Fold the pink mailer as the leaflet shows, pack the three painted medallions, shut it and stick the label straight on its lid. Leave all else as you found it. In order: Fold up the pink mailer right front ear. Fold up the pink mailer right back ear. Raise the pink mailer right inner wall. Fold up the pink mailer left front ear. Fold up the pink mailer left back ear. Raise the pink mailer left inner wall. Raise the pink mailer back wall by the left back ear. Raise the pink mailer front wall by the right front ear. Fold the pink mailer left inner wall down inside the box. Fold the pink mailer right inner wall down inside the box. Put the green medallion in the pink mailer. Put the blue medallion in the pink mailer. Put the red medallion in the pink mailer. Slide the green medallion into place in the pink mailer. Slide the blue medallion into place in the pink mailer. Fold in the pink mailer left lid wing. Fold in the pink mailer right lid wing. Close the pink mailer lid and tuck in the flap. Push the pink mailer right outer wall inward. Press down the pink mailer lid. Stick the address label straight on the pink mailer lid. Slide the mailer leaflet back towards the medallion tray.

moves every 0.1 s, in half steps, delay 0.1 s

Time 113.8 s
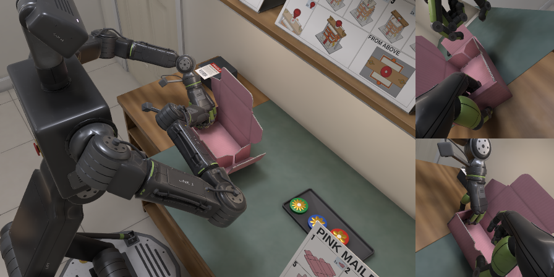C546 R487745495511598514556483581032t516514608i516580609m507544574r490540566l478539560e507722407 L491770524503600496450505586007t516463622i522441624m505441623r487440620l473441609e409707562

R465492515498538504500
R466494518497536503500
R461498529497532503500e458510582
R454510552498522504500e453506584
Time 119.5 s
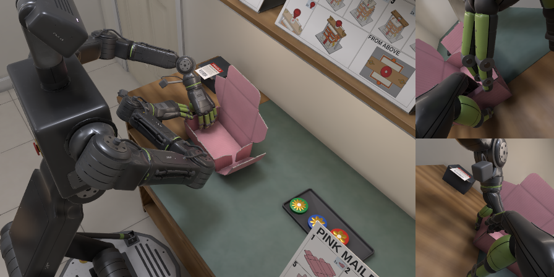C546 R470757514523596518579471554095t515491624i521603625m505600627r488603622l472602604e490727436 L491772525503600495450506586005t517464624i521444625m504444625r487440621l473438609e409708561

R500512485m499491500e493520482
R501510487m498491500e495512487
Rl499500500
Lt498492498m500504498l499499500
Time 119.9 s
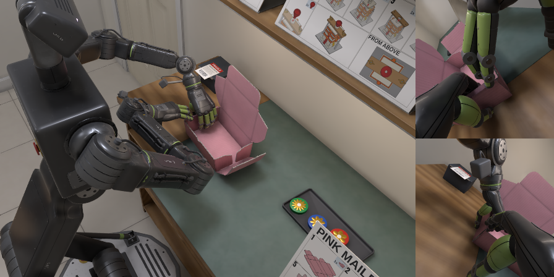C546 R470757513523596518579471554095t515491624i521603625m506600625r488603622l473602604e489729433 L491772525503600495450506586005t517464624i521444625m504444625r487440621l473438609e409708561

Rm498493501
Rm498494501
hold
Rt500498499i500502500m497497501r500502500l500503498
R502504494t500496499i500503500m497500502r500504500l500504498
R502496494m497501502
R503488497496502505500m498501502
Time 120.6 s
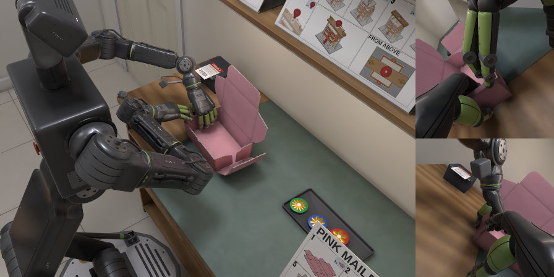C546 R470757512522596517579472555096t515489623i521605624m503601626r488606622l472602604e489729433 L491772525503600495450506586005t516464624i521444625m504444624r487440621l472437609e409708561

R504480502495500507500m500504500
R501480503491498511500m502504498 L500504500
R500484504486498518500m502504498e506484516
R498490504489500515500e506482516 Lt497492497i500503499
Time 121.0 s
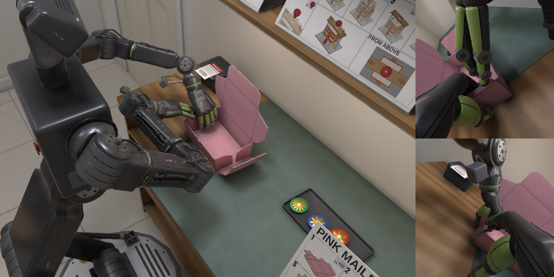C546 R470754513516598511580481556096t515487623i521604625m503605626r488607622l472604602e490727435 L491772525503600495450506586005t516464624i521444625m504444624r487440621l472437609e409708561

R499494502496500505500
hold
hold
R502510496
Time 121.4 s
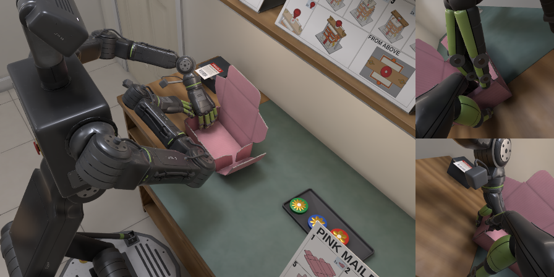C546 R470753513511599508581486557096t515487623i521604625m504606625r488607622l472604602e490726437 L491772525503600495450506586005t516464624i521444625m504444624r487440621l472437609e409708561

R502520496
R502526494
R501524494 L500502500
R501524494 L500494500
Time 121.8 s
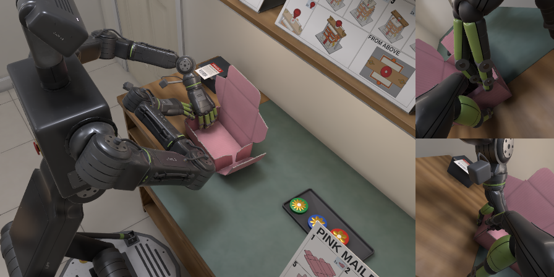C546 R470756513513599509581484557096t515487623i521604625m504607624r488607622l472604602e490727435 L491772525504600496450506586005t515464624i521444625m504444624r487440621l472437609e409708561

R504520495m500498502 L502484501
L502474501
R504518495m500497503 L503472499t500492498i500505498m501505497
R502522494m499496503
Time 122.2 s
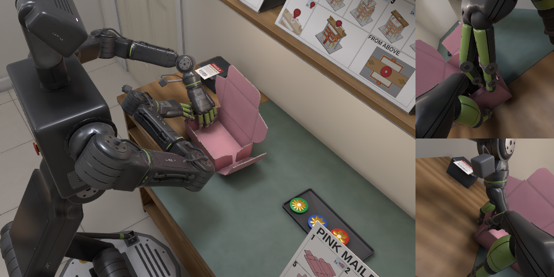C546 R470756513515598510580482557096t515487623i521604625m505609623r488607622l472604602e490727435 L491769525503600496450505586006t513464624i521443625m504443625r487440621l472437609e408706562

R503528493m499495503 L501496498
R504532491m499494504 L501502498t502491498m500505498
R504538491m499493504 L501506498
R506542492m499491504 L501508498
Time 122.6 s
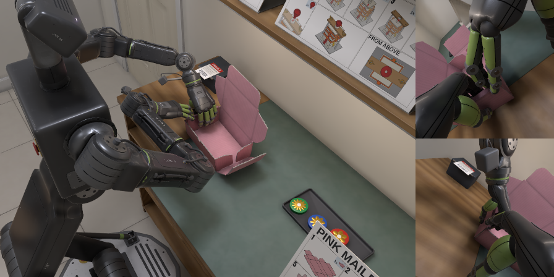C546 R470757513516598512580480556096t515487623i521604625m504611623r488607622l472604602e490728434 L491768525504600496450506586005t513464624i521444625m504444624r487440621l472437609e409706562

R508544492m500489505 L502512501499500502500t503491497
R510548491m500487505 L502516501
R510552491m500485506 L500518500
Rm500483506 L502520501
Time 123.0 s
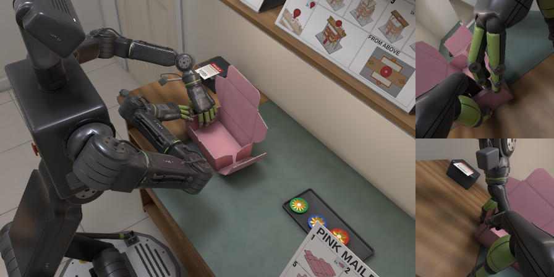C546 R469758512519597515579476556096t515488623i521604625m504614623r488607622l472604602e489729433 L491769525504600496449506586005t513464624i521444625m504444624r487440621l472437609e409707561

Rm500481506 L502524501
Rm499479506 L502524501
Rm499477507 L502522501
Rm499476507 Lt503490497
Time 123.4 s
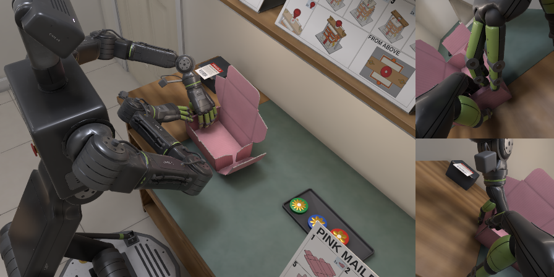C546 R469758512520597515579475556096t515488623i521604625m504614623r488607622l472604602e489729433 L491771524504600496450506586005t514465624i521445625m504444624r487440621l472437609e409708561

Rm500474507
Rm500473506
Rm500472506
R512548492482502522500m500471506
R512544492479502528500m500470506
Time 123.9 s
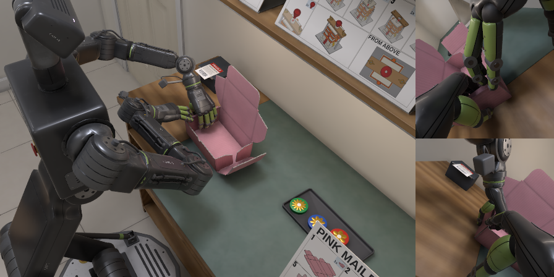C546 R469758512520597516579475556096t515487623i521604625m504613624r488607622l472604602e489729433 L491771524504600496450506586005t515464624i521445625m504444624r487440621l472437609e409708561

R512542492475500533500m499469505
R512542492471500536500m499469505e506502492 Lt504490497
R510544491471500536500e506502492
R507552488475500533500
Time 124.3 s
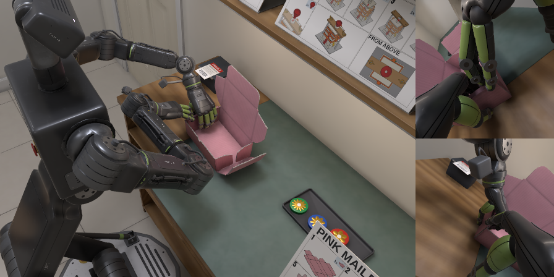C546 R470756513512599511581484556096t515487623i521604625m505610624r488607622l472604602e491727434 L491771525504600496450506586005t515464624i521445625m504444624r487440621l472437609e409708561

R506558485476500529500
hold
Rm498473506
hold
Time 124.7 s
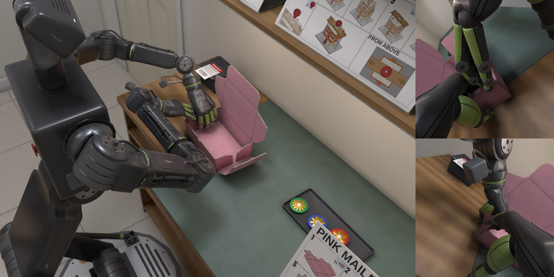C546 R470756513508599509581488557096t515487623i521604625m505609623r488607622l472604602e491727434 L491771525504600496450506586005t515464624i521445625m504444624r487440621l472437609e409708561

hold
R503544488m497473506
R501526492479500524500m497474506
R501512494483500519500
R500500496488502512500m498474504e508484512
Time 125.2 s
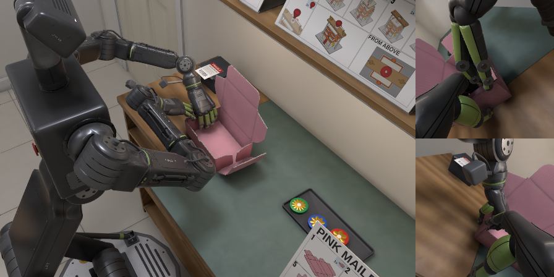C546 R470755513506600507581491557096t515487623i521604625m504607626r488607622l472604602e491727435 L491772525504600495450506586005t516464624i521445625m504444624r487440621l472437609e409708561

R496490498497502501500e514472517
R496484500504502491500m499481501e510476517
R498482504506500492500m501506498
Rm502517497
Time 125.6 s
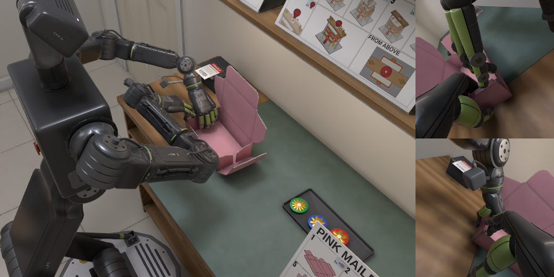C546 R470752514512599508581485557093t515487623i521604625m502585629r488607622l472604602e493722438 L492772525503600495450506586005t517464624i521445625m504444624r487440621l472437609e409708561

Rm502517497
Rm501513497
R504494491
R519476462m500504499 Lt501490497
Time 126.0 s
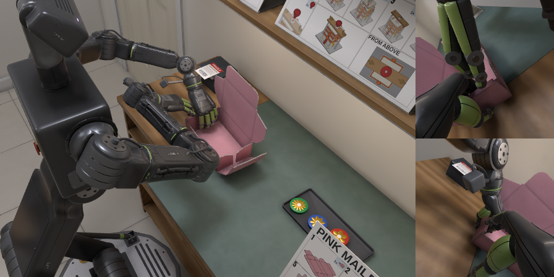C546 R471751513511599508581486557096t515487623i521604625m504605625r488607622l472604602e494721438 L492772525503600495450506586005t517464624i521445625m504444624r487440621l472437609e409708561

R537456435
R548454429501490498500
R550464439503480497500e558476421
R548476455506472496500e557470414
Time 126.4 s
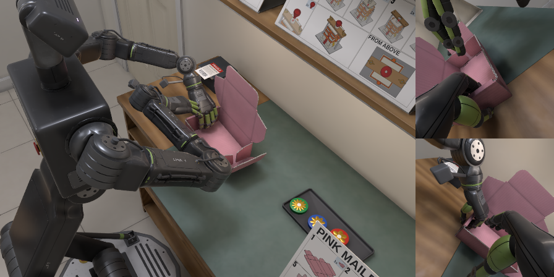C546 R480743500512599510577485562096t515487623i521604625m504606625r488607622l472604602e504718424 L492772525503600495450506586005t517464624i521445625m504444624r487440621l472437609e409708561

R545486467507466494500
R542490473507462494500
R543490475508462497500
R544492473508462497500
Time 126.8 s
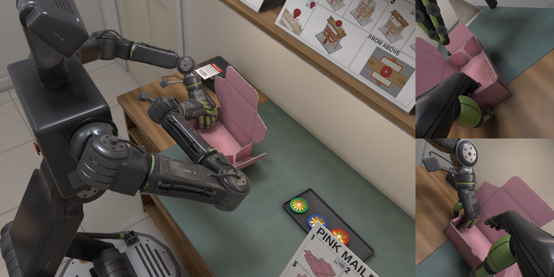C546 R489740495511598518556479580096t515487623i521604625m504606625r488607622l472604602e513712404 L492772525503600495450506586005t517464624i521445625m504444624r487440621l472437609e409708561

R542492473509462495500 Lt500491497i499503499
R542490473509462495500
R544490473508464497500
R544490473506464496500
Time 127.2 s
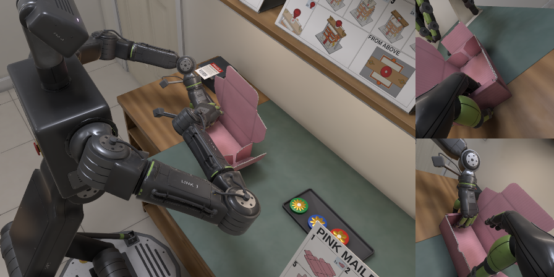C546 R498739490509596525534473590096t515487623i521604625m504606625r488607622l472604602e516706388 L491772525503600495450506586005t516465624i521445625m504444624r487440621l472437609e409708561

R543492471506462496500e503438434
R544492465501460498500
R546492459496462500500
R544492458496466500500
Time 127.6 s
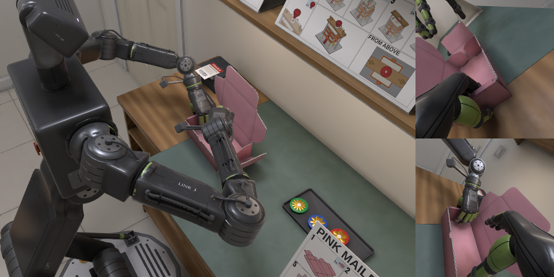C546 R508737482502596527504473596096t515487623i521604625m504606625r488607622l472604602e517688371 L492772525503600495450506586005t516465624i521445624m504445624r487440621l472437609e409708561

R541494461496470498500e494470473
R541494461494468499500e493498482
R541494457494462499500
R543492456494460499500
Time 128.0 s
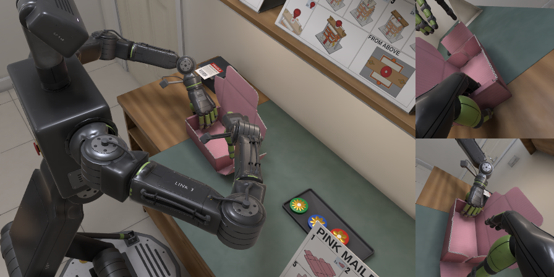C546 R517736474497597524484476596096t515487623i521604625m504606625r488607622l472604602e516684367 L492772525503600495450506586005t516465624i521445624m504445624r487440621l472437609e409708561

R543492456494460499500
R531494470496470500500
R510496487
R499498497
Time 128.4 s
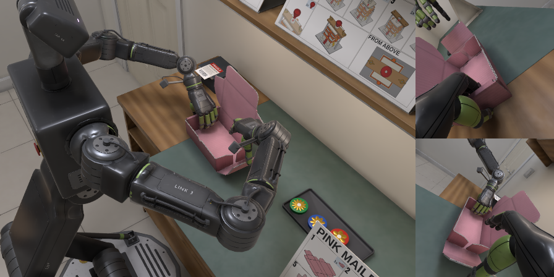C546 R524735466491598519461479590096t515487623i521604625m504606625r488607622l472604602e515686366 L492772525503600495450506586005t516465624i521445624m504445624r487440621l472437609e409708561

hold
hold
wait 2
R497498501
Lt499490498
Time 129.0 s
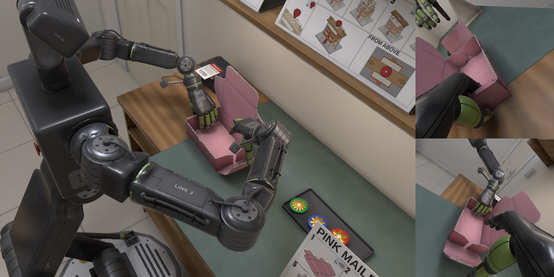C546 R524735466492598519461479590096t515487623i521604625m504606625r488607622l472604602e515686367 L492772525503600495450506586005t516465624i521445624m504445624r487440621l472437609e409708561

hold
hold
hold
R516514463502502501500t500507501i500493500m500492500r500493500l500495503
R535528426502504501500t500512501i500488500m500487500r500488500l500491505
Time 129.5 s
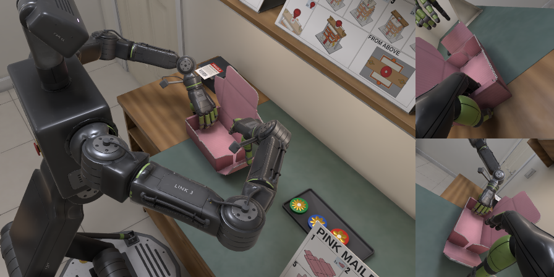C546 R525736463491598519461479590096t515489623i521602625m504604625r488605622l472603603e514687365 L492772525503600495450506586005t515465625i521445624m504445624r487440621l472437609e409708561

R542534407502504501500t500515501i500488500m500487500r500488500l500491504e471502446
R539538415502504501500t500513500i501488500m500488500r500488500l501491504e473502456
R523560447t500506500i501494500m500495500r500489500l501492503e485514480
R506574485502500501500t500506500i500495500m500495500r500495500l500493502e497526503
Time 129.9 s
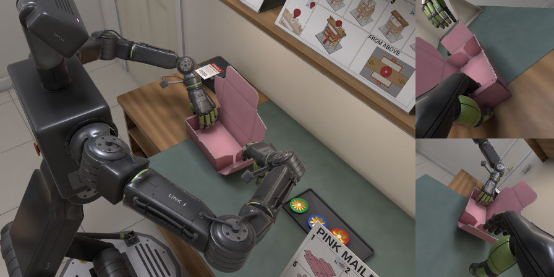C546 R533746446491597521464477590067t515505624i521586625m504589625r488589622l473591608e509688356 L492772525503600496450506586005t515465625i521445624m504445624r487440621l472437609e409708561

R493552517507498503500i500499500m500499500r500496500
R486514533517496507500t500511500i500495500m500497500
R487494536525494509500t500503500i500497500m500499500
R488494532528490512500t500509500i500495500m500496500
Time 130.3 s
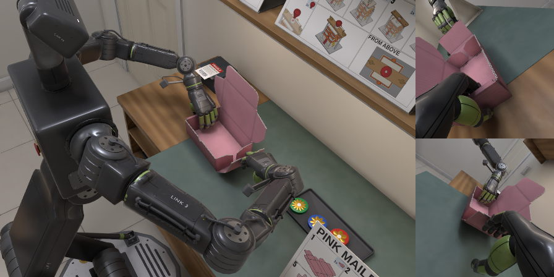C546 R531752452486594532463465586056t515513624i521582625m504586625r488585622l472587609e509695359 L492772525503600495450506586005t515465625i521445624m504445624r487440621l472437609e409708561

R489494535528490512500t500496500i500502500m500499500
R487494540528490512500
R483494545527490514500e497552538 Lt500489496i500501500
R478494550526490516500e491562542
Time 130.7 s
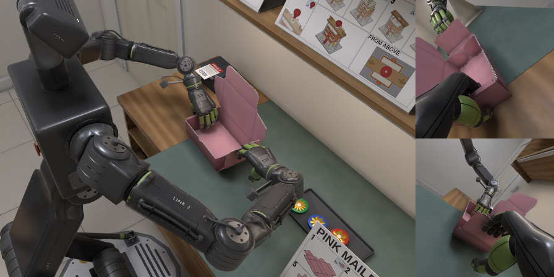C546 R528751461474583549461445574059t515510624i521584625m504584625r488585622l472587609e510704365 L492772525503600495450506586005t515465625i521445624m504445624r487440621l472437609e409708561

R473498552525494513500e485566539
R471502553523498512500e480566537
R471504546514500508500e482550531
R474506541
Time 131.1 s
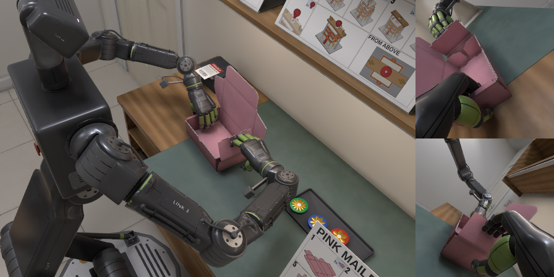C546 R522751472466572560464431563060t515509624i521584625m504585625r488585622l472587609e506717373 L492772525503600495450506586005t515465624i521445625m504445624r487440621l472437609e409708561

R476508540496502498500
R477514538492502494500
R479518534482500490500
R479522532475500487500
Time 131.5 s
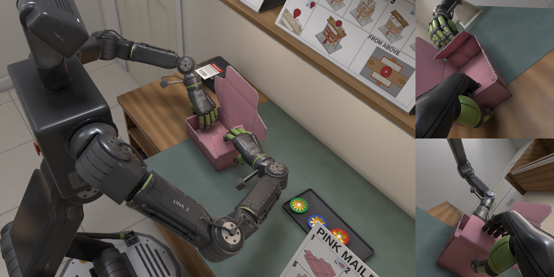C546 R517754480468577555462437567060t515509624i521584625m504584625r488585622l472587609e507718378 L492772525503600495450506586005t515465624i521445625m504445624r487440621l472437609e409708561

R483520530474500484500
R484516526476500485500
R489510515484500491500
Rt500502500m499499501
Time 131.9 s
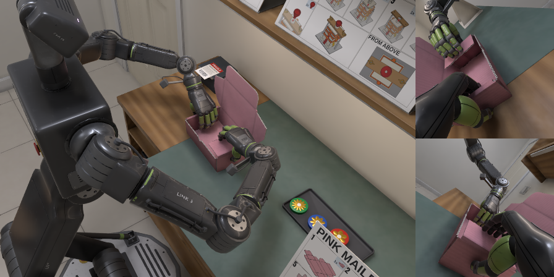C546 R515758485477588541457453577063t515506624i521584625m504585625r488585622l472587609e510714381 L492772525503600495450506586005t515465624i521445625m504445624r487440621l472437609e409708561

Rt500504500
hold
Rt501505500
R497502501498498499500t501502501i500495500r500495500l500496500
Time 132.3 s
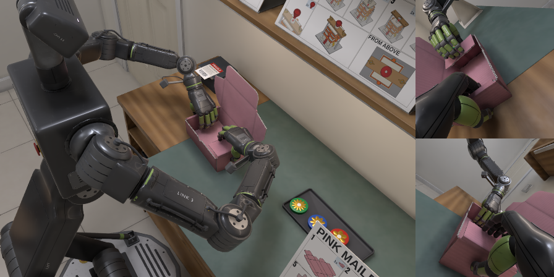C546 R515758485477588541457453577063t515506624i521584625m503585626r488585622l472587609e510714381 L492772525503600495450506586005t515465624i521445625m504445624r487440621l472437609e409708561

R497508501492498494500
R498514504486500492500i500495500m501500499r500495500l500496500
R497516503484500491500t500510500i500497500m501498499r500497500l500497500
R497516501484500491500i500499500e512480512
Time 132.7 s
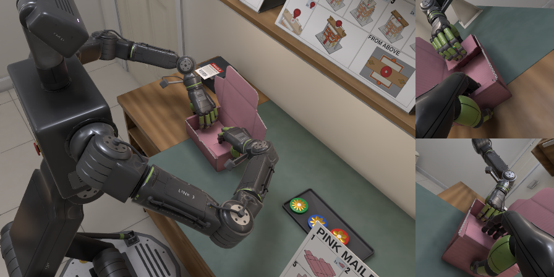C546 R515761485481593533454463581059t515507625i521579625m504584625r488579622l472582609e512711383 L492772525503600495450506586005t515465624i521445625m504445624r487440621l472437609e409708561

R497516501484500491500m500498500
R497516503486500492500i500499500l500499500
R497514503490500493500t500505500
R498510499492500494500
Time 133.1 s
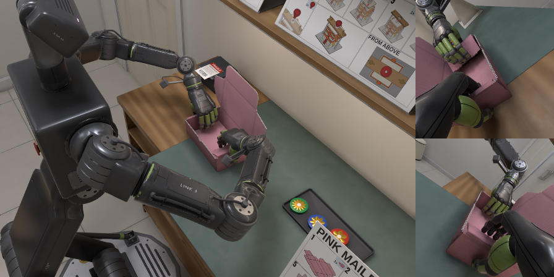C546 R515764485487597523452474584054t515511625i521579625m504582625r488578622l472580609e514708386 L492772525503600495450506586005t515465624i521445625m504445624r487440621l472437609e409708561

R499510497490500493500t500507500i500496500m500497500r500496500l500497500
R499510497489500495500i500495500l500496500
R499510497489500495500t501506499i500495500m500496500r500496500l500496500
R500510496490500493500t501508499i500495500m500496500r500497500l500497500
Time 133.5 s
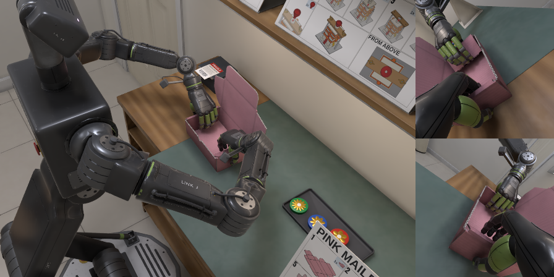C546 R516766484491599515452483586046t515516624i521575625m504579625r488574622l472576609e516706388 L492772525503600495450506586005t515465624i521445625m504445624r487440621l472437609e409708561

R502508496493498495500t501509499i500495500m500496500r500497500l500497500
R502504496494498498500t500509499i500494499m500496500r500496500l500497500
R500504496494500498500t500510499i500494499m500495500r500496500l501496500
R500502496t500511499i500493499m500495500r500496500l501496500
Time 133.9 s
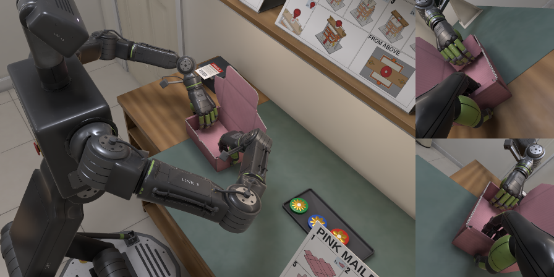C546 R516767483494599510451489586035t515522624i521570625m504573625r488570622l472572609e516705389 L492772525503600495450506586005t515465624i521445625m504445624r487440621l472437609e409708561

R500502496496500498500t501511498i500493499m500496499
R502502496496500498500t501512498i500492499m500496499r500497500l500497500
R502502496496500498500t501513497i499491498m500496499r500496500l500497500
R502502494497500497500t501513497i499490498m500496500r500496499l500497500
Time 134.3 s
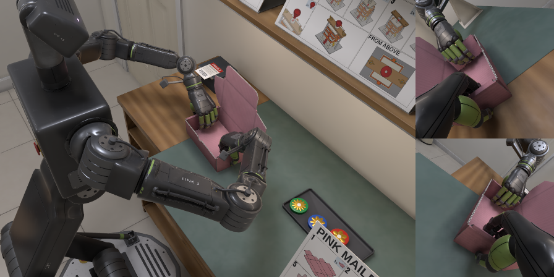C546 R517768482496600507451492587027t515526623i521568625m504569624r488567622l473568609e516704389 L492772525503600495450506586005t515465624i521445625m504445624r487440621l472437609e409708561

R502502494497500497500t502514497i499489498m500496500r500495499l500497500
R502500494t502514497i500488497m500495499r500495498
R502500494498500499500t502515496i500487496m500494498l500498500
R502500494498500499500t502516496i500486496m500493498r500495499l500498500
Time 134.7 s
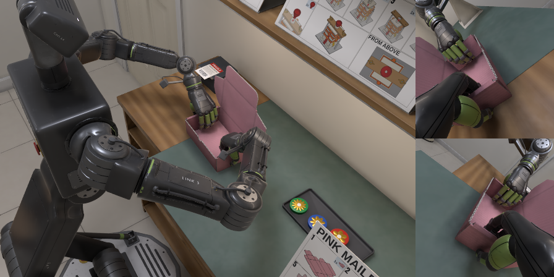C546 R517768481497600505450494587021t515530623i521566625m504567625r488565621l473565610e517704389 L492772525503600495450506586005t516465624i521445625m504445624r487440621l472437609e409708561

Rt502516495i499485495r500496499l500498500
Rt502516495i499485495m500493498r500496499l500498500
Rt502518494i499485495m500493498r500495498
Rt502518494i499484495l500499500
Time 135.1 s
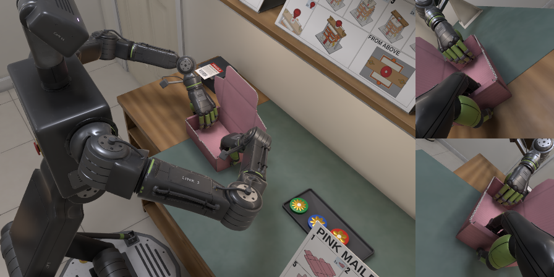C546 R517768481497600504450495587017t515532622i521564625m504565625r487564621l472563609e517703389 L492772525503600495450506586005t516465624i521445625m504445624r487440621l472437609e409708561

Rt502519494i499484495m500492498l500499500
Rt502521493i499483494m501492497r501496499l500498500
Rt503522492i500482494m501492497
Rt503523491i500482493m501491496l500498500
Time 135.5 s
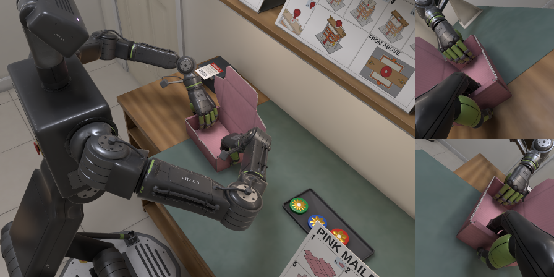C546 R518768481497600504450495587014t515533623i520562625m504563625r488563621l472561609e517703389 L492772525503600495450506586005t516465624i521445625m504445624r487440621l472437609e409708561

hold
hold
Rt503523491i499482493r500496499l500497499
R497500501 Lt499491498m500503499
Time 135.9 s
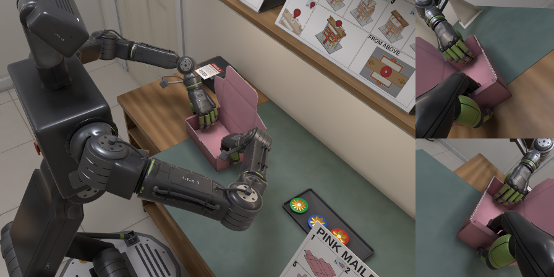C546 R518768481498600504450495587013t515534622i522561625m505562624r488562621l472560609e517703389 L492772525503600495450506586005t516465624i521445625m504445624r487440621l472437609e409708561

R497508501 L498500499t500497499m500501500
R498516499 L498488499t500501500i500499500m500499500r500499500l500499500
R498518499 L496452498t500503500i500497500m500497500r500497500l500497500
L497412497t500504500i500495500m500495500r500495500l500495500
